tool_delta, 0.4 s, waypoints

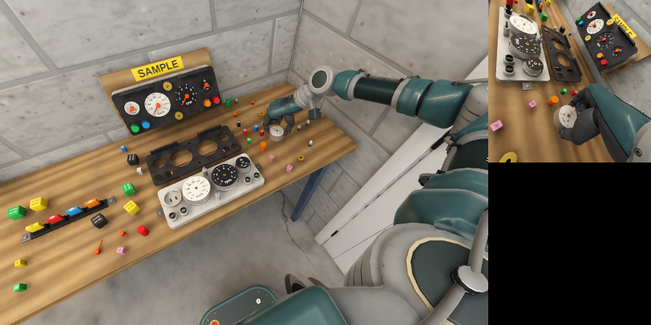R 107 531 495, 0 100 0, -97 0 22, 25, tips 15 18 124, 15 73 125, 7 43 67, -10 40 59, -22 40 54. Base. Camera 599, 0 82 57, 100 0 0

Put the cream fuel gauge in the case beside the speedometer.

R569561466500501510486t501514497i502485497m500501496r500501497l500502497 B500500500
